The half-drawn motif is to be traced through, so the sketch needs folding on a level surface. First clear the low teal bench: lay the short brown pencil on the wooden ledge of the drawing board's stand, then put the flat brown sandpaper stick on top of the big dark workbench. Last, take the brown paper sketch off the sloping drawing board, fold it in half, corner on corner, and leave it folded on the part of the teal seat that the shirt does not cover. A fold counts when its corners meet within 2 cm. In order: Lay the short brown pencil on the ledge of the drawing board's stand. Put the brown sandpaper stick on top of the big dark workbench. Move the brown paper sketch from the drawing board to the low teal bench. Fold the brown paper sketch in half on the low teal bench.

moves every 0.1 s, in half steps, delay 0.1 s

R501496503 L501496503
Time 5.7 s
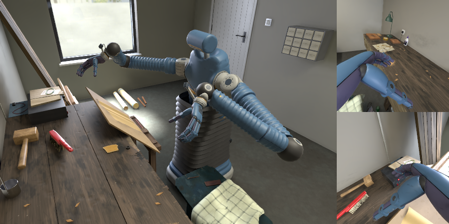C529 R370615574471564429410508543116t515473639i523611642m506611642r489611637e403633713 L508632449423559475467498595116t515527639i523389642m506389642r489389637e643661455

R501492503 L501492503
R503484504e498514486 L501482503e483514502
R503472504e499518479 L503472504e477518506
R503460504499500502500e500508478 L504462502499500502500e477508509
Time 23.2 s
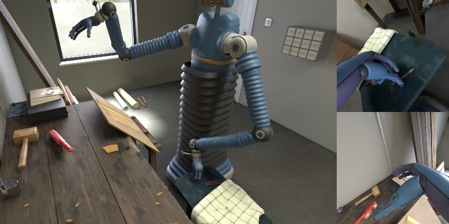C529 R370557574471564429410508543116t515473639i523611642m506611642r489612637e411611686 L548798544495600502473497596025t515479644i524438642m506438642r491469571e639682519

L501508502
L501508502
L501498502
L501496502i500499501m501499501
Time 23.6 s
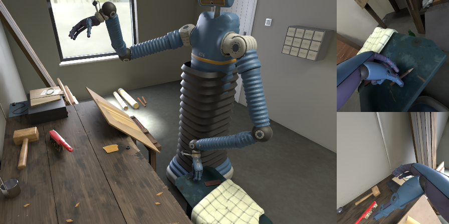C529 R370557575471564429410508543116t515473639i523611642m506611642r489612637e411611686 L548799544495600501473498596025t515479644i524439642m506439641r491469571e639683520

hold
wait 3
Lt500497500i500503500m500503500
Lt500495500i500506500m500505500
Lt500495500m500505500
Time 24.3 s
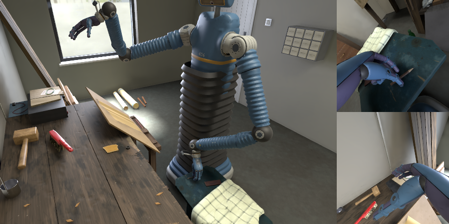C529 R370557574471564429410508543116t515473639i523611642m506611642r489612637e411611686 L548799544495600502473497596024t515478644i524439643m507439642r491469571e639682520

Lt500495500i500506500m500505500
Lt500495500i500506500m500505500
Li500506500m500505500
Lt500495500i500506500m500505500
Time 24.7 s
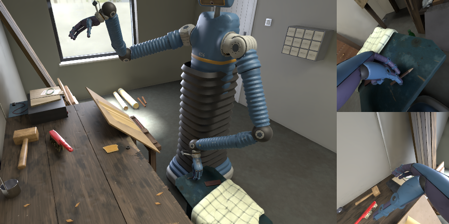C529 R370557574471564429410508543116t515473639i523611642m506611642r489612637e411611686 L548799544495600502473497596011t515473644i524447643m507446642r491469571e639683520

Li500506500m500505500
Lt500496500i500505500m500506500
Lt500496500m500505500
Lt500497500i499502499m499501499r500500499
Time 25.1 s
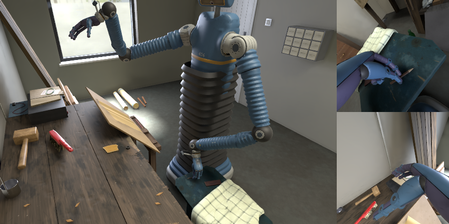C529 R370557574471564429410508543116t515473639i523611642m506611642r489612637e411611686 L548799544495600502473497596003t515470644i524453643m507452643r491469571e639682520

Lt500496500r500499497
Lr500500496
Lt501495500i500502499m500502499r500500496
Lr500499496
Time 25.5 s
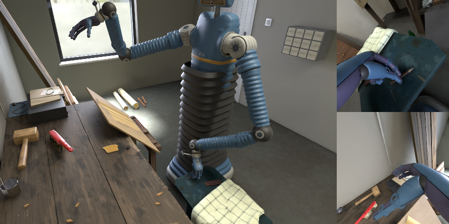C529 R370557574471564429410508543116t515473639i523611642m506611642r489612637e411611686 L548799544495600502473497596003t514470644i524454643m506452642r491468567e639682520

hold
hold
hold
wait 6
L502496499
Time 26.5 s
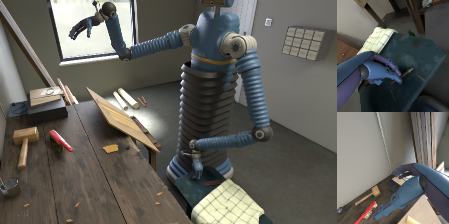C529 R370557574471564429410508543116t515473639i523611642m506611642r489612637e411611686 L548799544495600502473497596002t515470644i524454642m506452642r491467564e639682520

hold
hold
L498498501
L482496496500504500500
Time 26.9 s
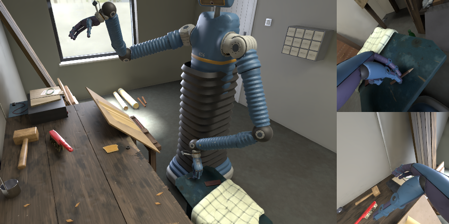C529 R370557574471564429410508543116t515473639i523611642m506611642r489612637e411611686 L548799544495600502473497596001t515469644i524454642m506453642r491467564e639682519

L465498488500510500500
L454498484500514500500
L450498482500514500500t499497500r500500499e462500485
L450498482500514500500e459500485
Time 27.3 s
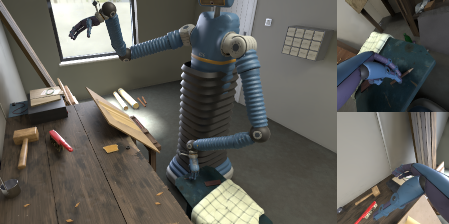C529 R370557574471564429410508543116t515473639i523611642m506611642r489612637e411611686 L541799541496600502480497598001t515469644i524454642m506453642r491467564e635683519

L449496480500514500500e463500487
L451498483500516500500e466502490
L450498482500516500500e463500490
L448498483501514502500e463500490
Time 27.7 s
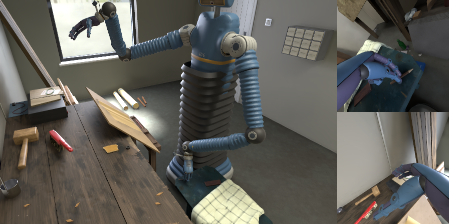C529 R370558574471564429410508543116t515473639i523611642m506611642r489612637e411611686 L530799537497600502491497600000t514469644i524455642m506453642r491467563e627683516

L450498482501514502500e464500491
L457498484498512501500e467500492
L463498487498510501500
L480498492
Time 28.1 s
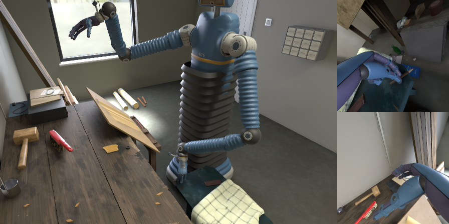C529 R370558574471564429410508543116t515473639i523611642m506611642r489612637e411611686 L519799534496600502501498600000t514469644i524455642m506452642r491467563e620683513

Lt501496500m500501500
hold
hold
hold
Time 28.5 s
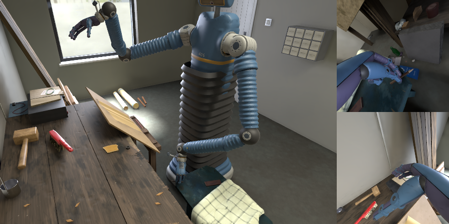C529 R370557575471564429410508543116t515473639i523611642m506611642r489612637e411611686 L518798533496600503502497600000t514469644i524455642m506452642r491467563e618683513

hold
L503500500500502500500
hold
hold
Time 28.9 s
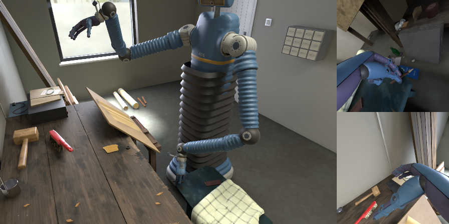C529 R370557575471564429410508543116t515473639i523611642m506611642r489612637e411611686 L518799533496600503503498600000t514469644i524455642m506452642r491467563e618683513

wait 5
Lt501497500
Lt500499500m500501500
Lt500501500i500499500m500499500
hold
Lt500501500i500499500m500498500
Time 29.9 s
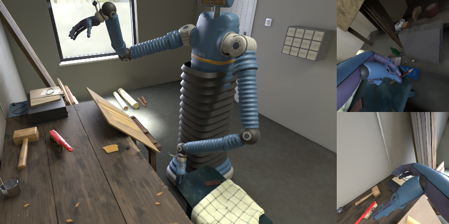C529 R370557574471564429410508543116t515473639i523611642m506611642r489612637e411611686 L518799533496600503503498600001t514469644i524455642m506452642r491467563e618683513

Lt500501500i500498500
Lt500503500i500497500m500497500
Lt500508501i500491500m500492500r500501502
Lt500510500i500489500m500491500r500501504
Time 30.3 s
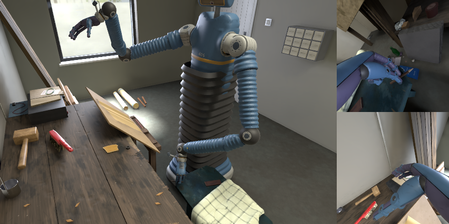C529 R370557574471564429410508543116t515473639i523611642m506611642r489612637e411611686 L518799533496600503503497600006t514472644i524452642m506449642r491467563e618683513

Lr500501505
Lt501505499r500500504
Lt501502500r500500503
Lt501500500
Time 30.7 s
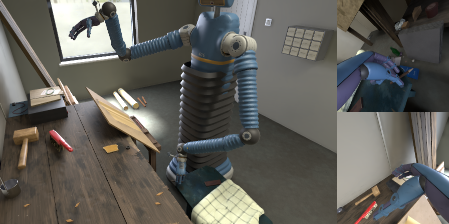C529 R370557574471564429410508543116t515473639i523611642m506611642r489612637e411611686 L518799533496600503503497600024t515480644i524441642m506441642r491468569e618683513

Lt500499500
Lr500500501
L500496500
L498490501496500501500
L494484502488500501500
L490484507478500501500t500499500
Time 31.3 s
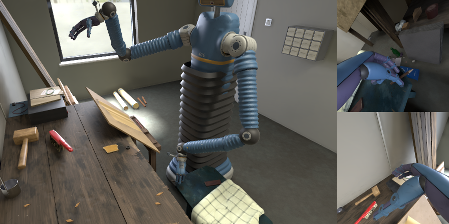C529 R370557574471564429410508543116t515473639i523611642m506611642r489612637e411611686 L518798533496600500503500600023t515480644i524441642m506441642r491468571e618683513

L489486508471502501500t500498500
L490490510467502499500t500497500
L491496509466502500500t500497500
L490502510466502500500e457518536
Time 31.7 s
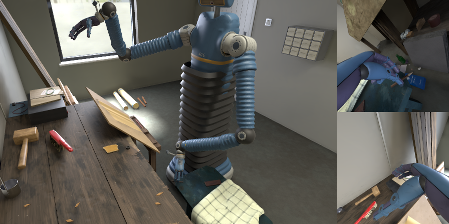C529 R370557575471564429410508543116t515473639i523611642m506611642r489612637e411611686 L515795534496598480504521598021t515477644i524441642m506441642r491468571e614686518

L493504510464502501500e455518537
L493504507464502501500
L493506507467502502500
L491504509467502502500
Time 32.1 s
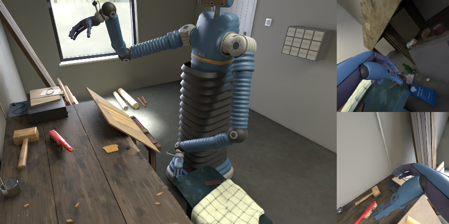C529 R370558575471564429410508543116t515473639i523611642m506611642r489612637e411611686 L513796534495589455506545589020t515476644i524441642m506441642r491468571e606690526

L491506509466502500500
L493506507468502501500
L494508505473502500500
L497510502481502501500t500502500
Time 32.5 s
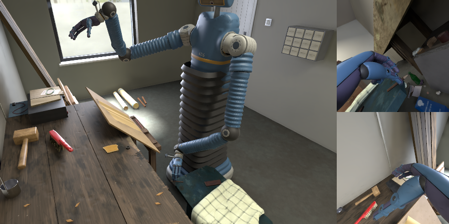C529 R370557575471564429410508543116t515473639i523611642m506611642r489612637e411611686 L511797535494576436507565576019t515475644i524441642m506441642r491468571e597693536

L498508501488500501500
L503506500493500500500
L501500502
hold
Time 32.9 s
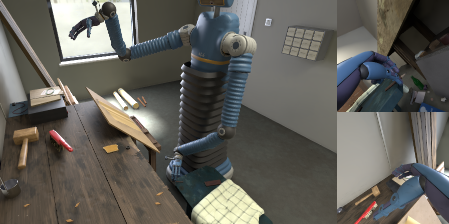C529 R370558574471564429410508543116t515473639i523611642m506611642r489612637e411611686 L511799535493571429507571570020t515476644i524441642m506441642r491468571e593695541

hold
hold
L500500500
L500504500
L501506502
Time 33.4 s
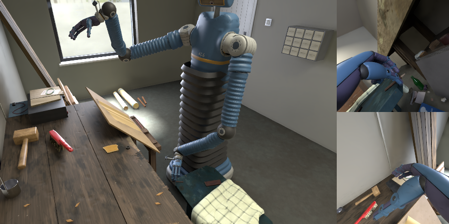C529 R370557575471564429410508543116t515473639i523611642m506611642r489612637e411611686 L511799535493571429507571570020t515476644i524441642m506441642r491468571e593695542

L503506500
L500506500
L500506500
hold
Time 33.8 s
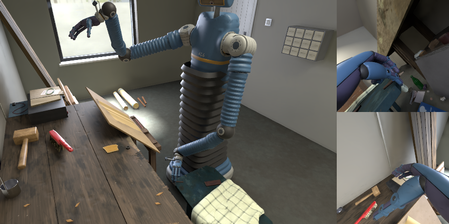C529 R370557575471564429410508543116t515473639i523611642m506611642r489612637e411611686 L511801535493570429507571570020t515476644i524441642m506441642r491468571e592695543

hold
L502498499
L502498499
hold
hold
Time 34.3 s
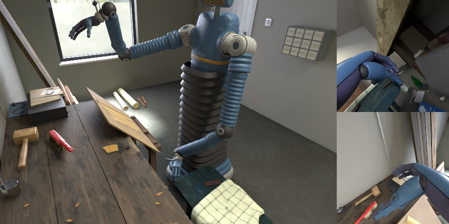C529 R370557575471564429410508543116t515473639i523611642m506611642r489612637e411611686 L511802535493571429507571570020t515476644i524441642m506441642r491468571e592695544

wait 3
Lt500499500i500501500m500502500
Lt500495500i500504500m500505500
Lm500505500
Lt500495500i500505501m500506500
Lt500496499i500505500m500506499
Lt500496500i500505500m500506500
